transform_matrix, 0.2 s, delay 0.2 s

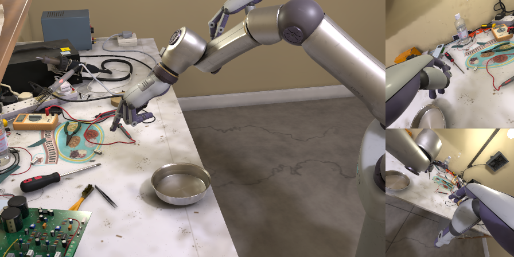R 521 0 299, 0 0 -100, 91 40 0, 106, tips 16 -12 136, 28 115 137, 6 116 138, -18 116 134. L 695 274 131, 10 -9 -99, -65 -76 0, 0, tips 32 -89 100, 29 -117 136, 5 -36 98, -11 -31 88. Camera 163 1211 730, 32 -81 -50, -93 -38 1
right matrix: -0.404 0.915 0.001 0.521 0.915 0.404 -0.001 0.000 -0.001 0.001 -1.000 0.299; gripper: 0.106; thumb: 0.016 -0.012 0.136; index: 0.028 0.115 0.137; middle: 0.006 0.116 0.138; ring: -0.018 0.116 0.134
left matrix: 0.749 -0.654 0.104 0.695 -0.648 -0.756 -0.087 0.274 0.135 -0.002 -0.991 0.131; gripper: 0.000; thumb: 0.032 -0.089 0.100; index: 0.029 -0.117 0.136; middle: 0.005 -0.036 0.098; ring: -0.011 -0.031 0.088

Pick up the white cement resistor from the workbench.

right matrix: -0.404 0.915 0.000 0.521 0.915 0.404 0.000 0.000 0.000 0.000 -1.000 0.299
left matrix: 0.801 -0.583 0.139 0.749 -0.575 -0.813 -0.093 0.233 0.167 -0.006 -0.986 0.073; thumb: 0.032 -0.092 0.096; index: 0.028 -0.115 0.138
